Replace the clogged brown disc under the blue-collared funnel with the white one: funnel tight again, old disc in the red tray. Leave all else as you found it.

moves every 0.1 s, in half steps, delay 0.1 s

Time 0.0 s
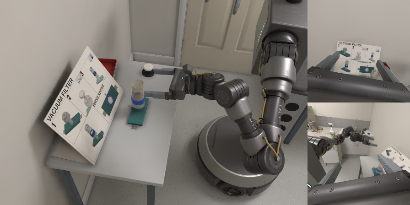C550 R567666512472529409407469519110e569670629 L498692434405519524526508596110e589711371

hold
B501500504
B503500514
B506500528
L500500496 B509500542
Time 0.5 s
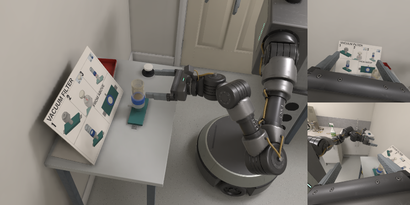C550 R566666511474529408407469517110e567670628 L500692431404518522524508597110e591711370

R498500496 B512501554
L500502496 B515501564
B517501572
B518501577
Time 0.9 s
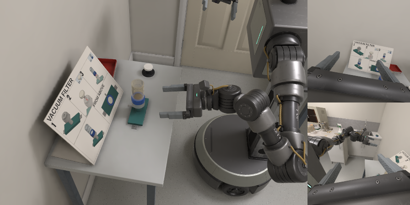C550 R563666498489529405405469502110e547670616 L510692409402518506508508599110e608712364

R500500500 B518501580
L502500498 B518501579
B517501577
B516501572
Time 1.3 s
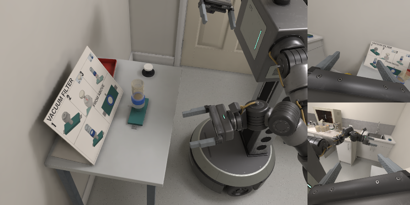C550 R562666480510529405407469480110e520670592 L530692381403519484486507599110e635712360

B514501563
L500498502 B512501552
B509501539
L498498504 B506500525
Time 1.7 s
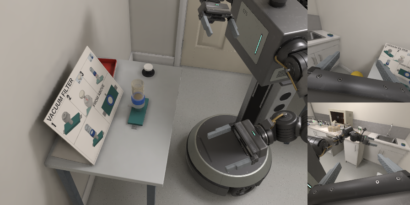C550 R564666466526529408412469465110e502670567 L549692364407519468469507595110e659712361

B503500512
R500500504 L498498504
hold
hold
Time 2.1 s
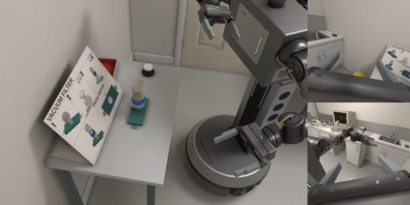C550 R564666464529529409413469462110e498670560 L553692361408519465466507594110e664712362

hold
hold
R490508501510506485480
R478518502521512468500
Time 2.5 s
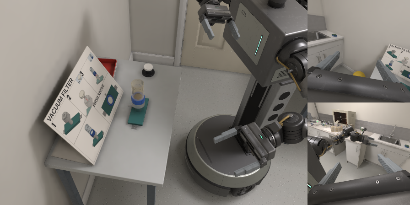C550 R564666464529529409413469462110e499670561 L553692361408519465466507594110e664712362

R464532502536522445500
R453544503546532430500
R443550502553542421500
R441552504555548419500
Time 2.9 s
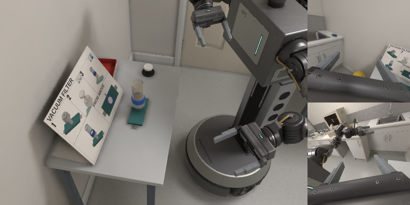C550 R557673464528541413404513476090e498670564 L553692361408519465466508594110e664712362

R441552504557552419500
R441552504555556421500
R439552504554562423500
R439552506554566425500
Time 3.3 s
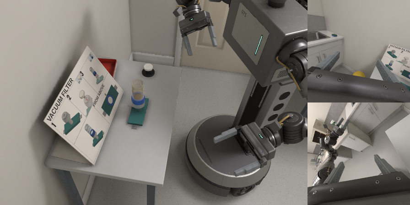C550 R545683465525557422426563522090e498670566 L553692361408519465466507594110e664712362

R441550506554570429500e502478498
R439552506551574433500e506468497
R439550506551580437500e508454501
R439550506548582441500e509458495
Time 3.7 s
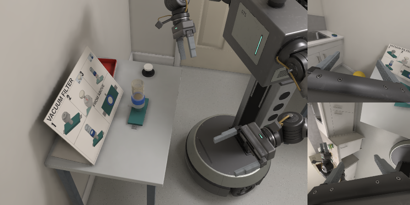C550 R533693466521572433482570569090e499667565 L553692361408519465466508594110e664711362

R439550506548586443500e509458489
R441552506546588446500e510462481
R439550506545590450500e511464475
R439550506545594454500e513462469
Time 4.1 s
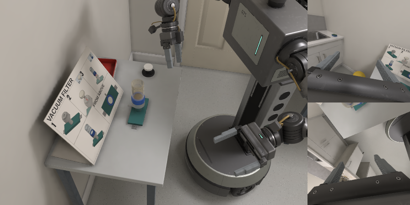C550 R521704467517583447550539578090e500659564 L553692361408519465466508594110e664711362

R441548506542596460500e516460463
R441546506542598466500e519462458
R439546508539602470500e521464450
R439546508539602474500e524468444
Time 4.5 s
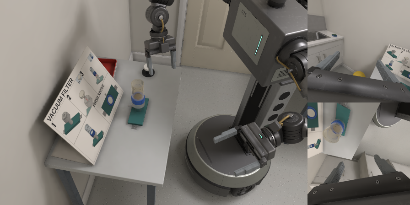C550 R510713469512592464594502535090e503652557 L553692361408519465466508594110e664712362

R441544508537604478500e524472440
R441540508534604483500e525480432
R441538508533608487500e530484429
R441534506531606493500e534490421
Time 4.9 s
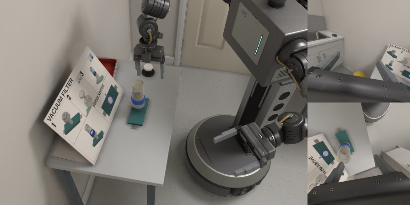C550 R498721470506598481593487464090e508647545 L553692361408519465466508594110e664711362

R445530506528598497500e532502423
R455524505522584500500e527508430
R467518505516562502500e522508448
R479510504510540503500
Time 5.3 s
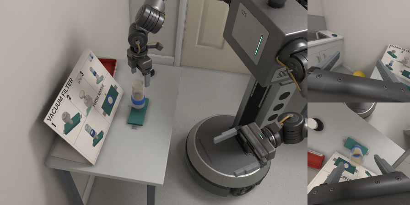C550 R488727471502600497552496415090e514647531 L553692361408519465466507594110e664711362

R490504503506520503500
R494502501502510502500
hold
hold
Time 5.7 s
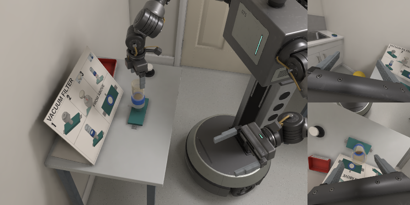C550 R486728472500600500540500408090e516648526 L553692361408519465466508594110e664712362

hold
R500516500500504500490
R498534500500510500500
R498556500502520500500
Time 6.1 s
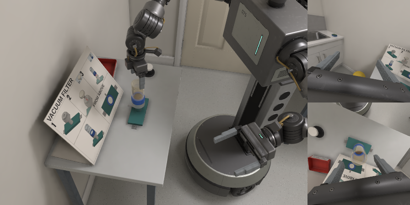C550 R486730472500600500539500408081e515648526 L553692361408518465466507594110e664712362

R496564500500526500500
R498570500500530500500
R498566500500532500500
R500558500500532500500
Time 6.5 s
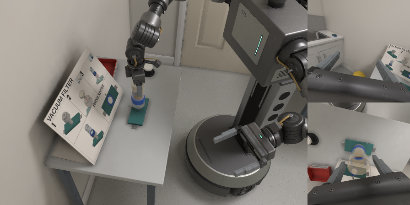C550 R485742471500600500522500402080e512657525 L553692361408519465466507594110e664712362

R502546500500528500500
R500532500500520500500
R500520500500512500500
R500510500e496516504
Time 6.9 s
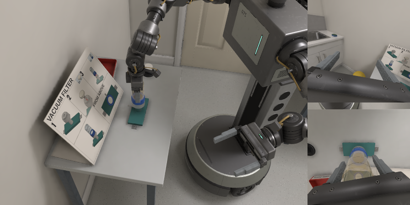C550 R485751471500600500505500400080e511665525 L553692361408519465466507594110e664712362

hold
hold
R500500502500500500464
hold
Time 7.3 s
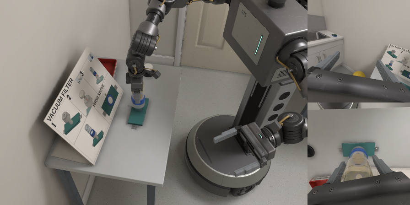C550 R485752471500600500504500400080e510667525 L553692361408519465466508594110e664712362

hold
hold
hold
hold
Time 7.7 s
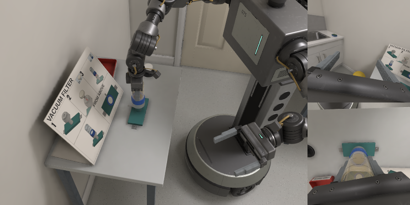C550 R485752471500600500504500400054e510667525 L553692361408519465466507594110e664712362

hold
hold
R500500500500478500500
R500500500500450500500
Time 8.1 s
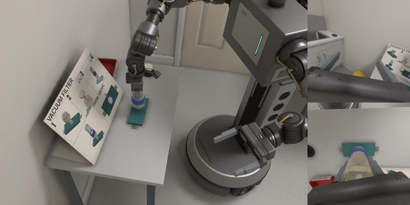C550 R485752471500600500504500400054e510667525 L553692361408519465466507594110e664712362

R500500500500416500500
R500500500500394500500
R502500500500382500500e508472497
R502500500500378500500
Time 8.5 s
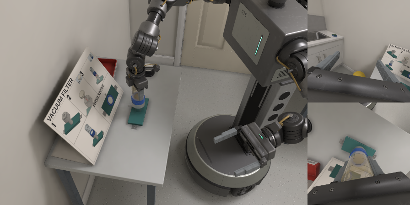C550 R485751471500600500557500418054e511665525 L553692361408519465466507594110e664712362

R502500500500378500500
R502500500498378500500
R502500500498378500500
R502500500498378500500e502490502
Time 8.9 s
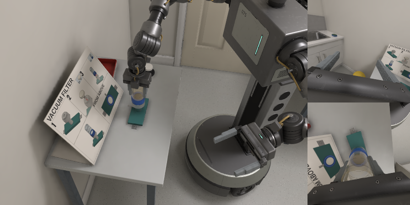C550 R485751471500600500599500486054e513660523 L553692361408519465466507594110e664712362

R502500502498380500500e498500504
R502500502500380500500e495506506
R500500502498380500500
R500500502500378500500e500498502
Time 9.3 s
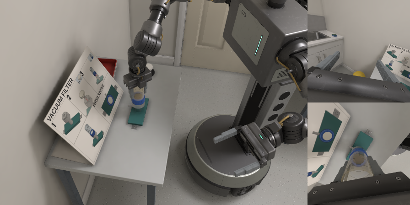C550 R486751471500600500584500554054e513658524 L553692361408519465466507594110e664711362

R500500502500378500500e500498502
R500500502500378500500e498502504
R500500502500380500500e500498500
R500500502500378500500e498502502
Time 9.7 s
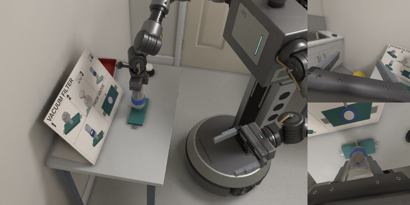C550 R486751471499600500508500600054e513658524 L553692361408519465466508594110e664711362

R498500502500380498500e500500502
R498500502500380498500e500500500
R498500502500378498500e500502500
R498500502500378498500e500500502
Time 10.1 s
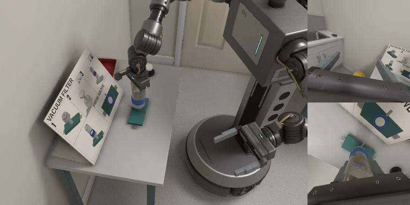C550 R486751472500600500433500574054e513658524 L553692361408518465466508594110e664712362

R498500500500378498500e500504500
R498500500500378498500
R498500500500380498500e500504500
R498500500500378498500e500504498
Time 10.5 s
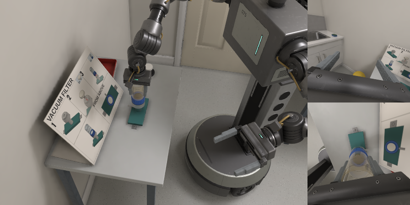C550 R485751472500600500400500502054e513657524 L553692361408518465466508594110e664712362

R498500500500378498500e500504498
R498500500500378500500e502498496
R500500498500378500500
R500500498500378500500e509486491
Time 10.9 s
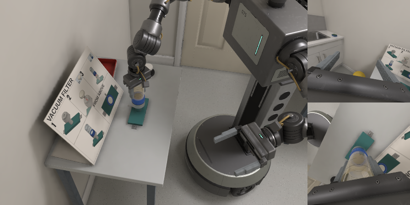C550 R485751472500600500423500437054e513658524 L553692361408518465466508594110e664712362

R500500498500378500500
R500500498500384500500
R500500500500414500500
R500500500500450500513
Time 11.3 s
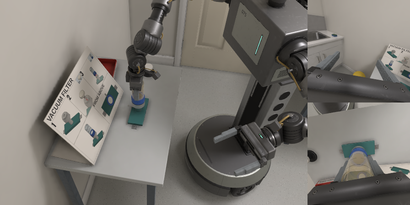C550 R485751471500600500501500400054e515654522 L553692361408518465466508594110e664712362

R500500500500480500500
hold
hold
R500500500500504500500
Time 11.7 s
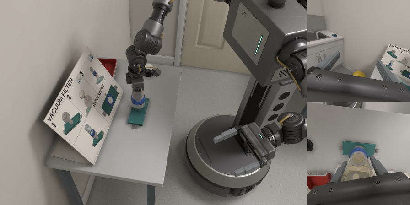C550 R485751471500600500515500401067e516652521 L553692361408519465466507594110e664712362

R500500500500524500500
R500500502500548500500
R500500502500578500500
R500500500500602500500
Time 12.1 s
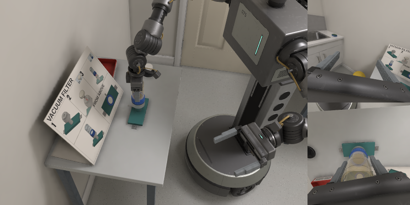C550 R485751471500600500494500400067e516653522 L553692361408519465466507594110e664712362

R500500500500614500500
R500500500500618500500e483534510
R500500500500620500500
R502500500500618500500
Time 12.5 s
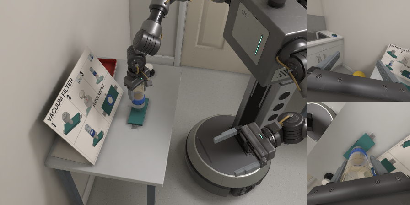C550 R485751471500600500434500425067e513658524 L553692361408519465466507594110e664712362

R500498502500618500500
R500500502500618500500
R500500500500618498500e496518500
R500500500500618498500e500506496
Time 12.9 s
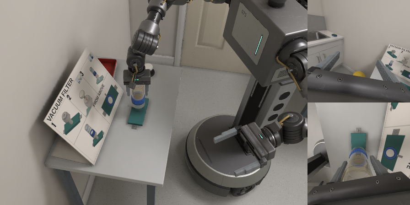C550 R485751471500600500400500495067e510664525 L553692361408519465466507594110e664712362

R502500500500618500500
R502500500502618500500e500502500
R502500500502618500500e502496498
R500498500500618500500e502490498
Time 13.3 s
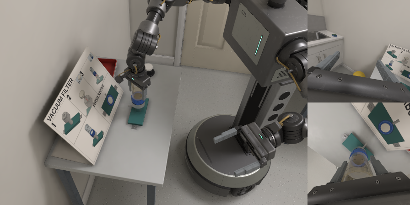C550 R485751471500600500426500568067e510665526 L553692361408519465466507594110e664711362

R500500500500618500500e500498502
R500500502500618500500e500498500
R500500502500620500500
R500500500500618500500e500500498
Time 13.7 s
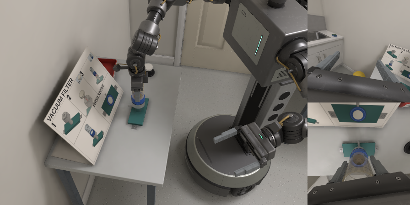C550 R485751471500600500507500600067e510664525 L553692361408519465466507594110e664712362

R500500500500618500500e500502498
R500498500502618500500e504494496
R502500502500618500500e500498498
R500500502500620500500e500498500
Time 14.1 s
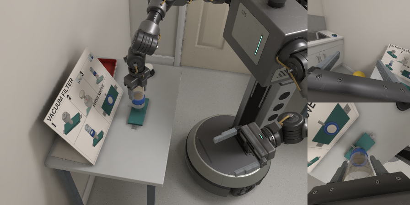C550 R485751471500600500576500565067e510665525 L553692361408519465466507594110e664712362

R500500500500618500500e500500500
R500500500500620500500e500504500
R500500500500618500500e500504498
R500500500500618500500e500502500
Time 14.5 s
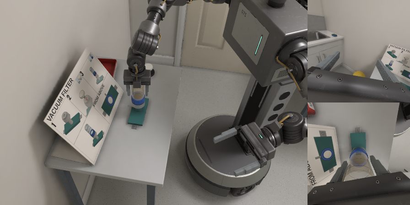C550 R485751471499600500599501490067e510665525 L553692361408519465466507594110e664712362

R500500500500618500500e502496498
R502500502500618500500
R502498502500620500500e498506502
R500500500500614498500
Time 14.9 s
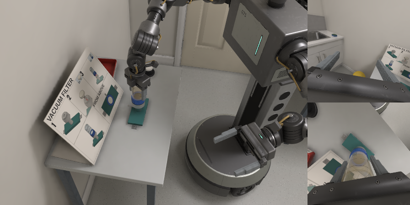C550 R485751471499600500563501422067e510665525 L553692361408519465466507594110e664711362

R498500500500592500500e498508502
R500500500500564500500
R502500500500534500500
hold
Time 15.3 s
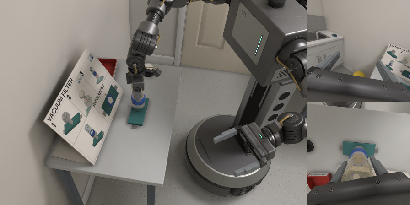C550 R485751471500600500511500401067e510667525 L553692361408519465466508594110e664711362

R500500502
R498498502500498500477
hold
R500500500
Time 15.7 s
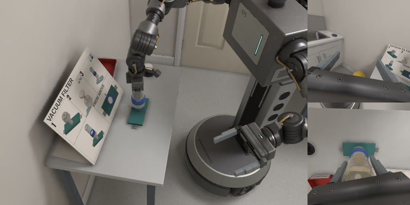C550 R485751471500600500509500400067e510667525 L553692361408519465466507594110e664712362

hold
hold
hold
hold
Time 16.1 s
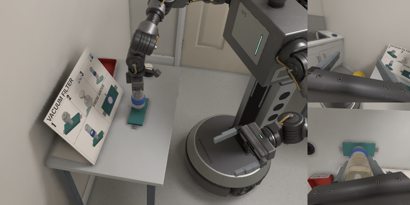C550 R485751471500600500509500400054e510667525 L553692361408519465466508594110e664712362

hold
R500500500500478500500
R500498500500452500500
R500498500500420500500
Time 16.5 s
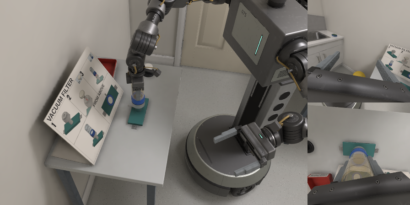C550 R485751471500600500512500401054e510667525 L553692361408519465466507594110e664712362

R500496500500400500500e508470499
R500496500500386500500
R500496500498382500500
R500496500498380500500
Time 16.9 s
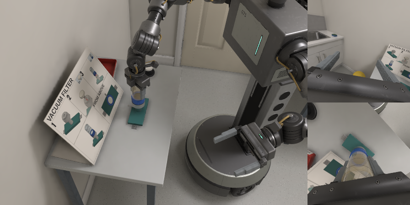C550 R485751471500600501575500434054e511663525 L553692361408519465466507594110e664712362

R500496500498382500500
R500496500498382500500
R500496500498382500500e504484500
R500496502498382500500e500492502
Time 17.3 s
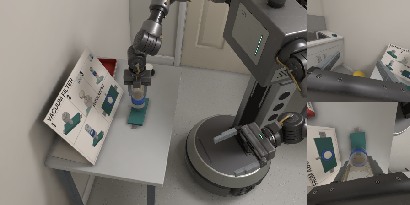C550 R485751471500600500600500508054e513658524 L553692361408519465466507594110e664711362

R500496502498384500500e498498504
R500496502498382500500e498498504
R500496502498382498500e498500504
R500496502500382498500e500498502
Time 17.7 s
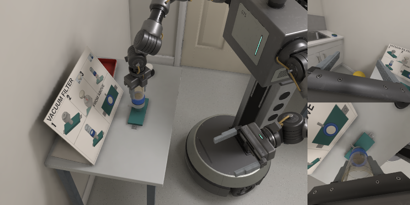C550 R485750471499600500565500576054e513657524 L553692361408519465466507594110e664711362

R500496502500382498500e500500500
R498496502500382498500e500500500
R498496502500382498500e500500502
R498496502500382498500e502496500
